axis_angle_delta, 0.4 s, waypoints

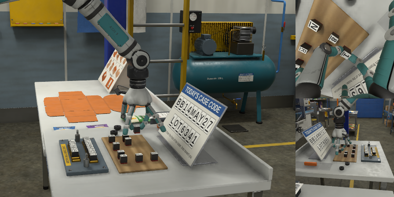R 708 18 58, 1 0 -100, 92 -38 1, 86, tips 0 -19 146, 111 -36 130, 10 14 146, -69 95 129, -111 -36 130. Base. Camera 178 -1453 563, 35 90 -25, 93 -35 2

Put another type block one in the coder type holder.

position: -14.3 -7.4 1.3; rotation: 0.01 0.04 1.00 0.5; gripper: 7.1; thumb: 0.0 0.5 -0.2; index: 0.1 -0.1 -0.1; middle: -0.3 -0.7 -0.4; ring: 0.0 0.0 0.0; little: -0.1 -0.1 -0.1
